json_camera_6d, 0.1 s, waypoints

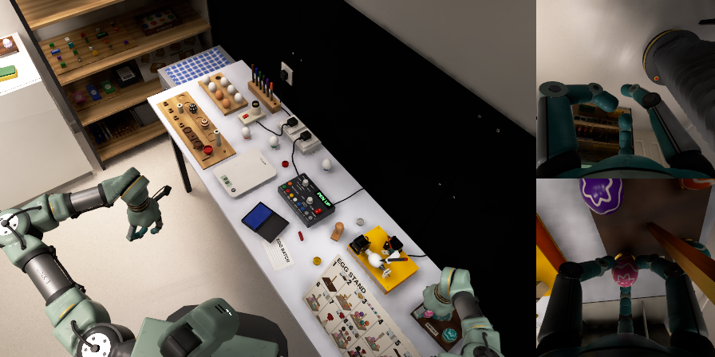R 506 421 1305, 0 58 81, -10 81 -58, 34, tips 0 -25 146, 21 12 146, -22 13 146. L -348 156 1238, 1 58 81, 98 15 -12, 10, tips 0 0 147, 16 -10 109, -16 -10 108. Base. Camera 1362, 0 -58 -81
{"right": {"position": [0.506, 0.421, 1.305], "rotation": [0.995, 0.085, -0.060, -0.104, 0.809, -0.579], "gripper": 0.034, "thumb": [0.000, -0.025, 0.146], "index": [0.021, 0.012, 0.146], "middle": [-0.022, 0.013, 0.146]}, "left": {"position": [-0.348, 0.156, 1.238], "rotation": [0.195, -0.797, 0.571, 0.981, 0.155, -0.119], "gripper": 0.010, "thumb": [0.000, 0.000, 0.147], "index": [0.016, -0.010, 0.109], "middle": [-0.016, -0.010, 0.108]}, "base": [0.000, 0.000, 0.000]}

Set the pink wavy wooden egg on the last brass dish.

{"right": {"position": [0.506, 0.424, 1.309], "rotation": [0.995, 0.080, -0.067, -0.104, 0.807, -0.581], "gripper": 0.020, "thumb": [-0.001, -0.016, 0.143], "index": [0.012, 0.006, 0.143], "middle": [-0.014, 0.007, 0.143]}, "left": {"position": [-0.349, 0.156, 1.238], "rotation": [0.189, -0.797, 0.573, 0.982, 0.152, -0.112], "gripper": 0.010, "thumb": [0.000, 0.000, 0.147], "index": [0.016, -0.010, 0.108], "middle": [-0.017, -0.010, 0.108]}, "base": [-0.001, 0.000, 0.000]}
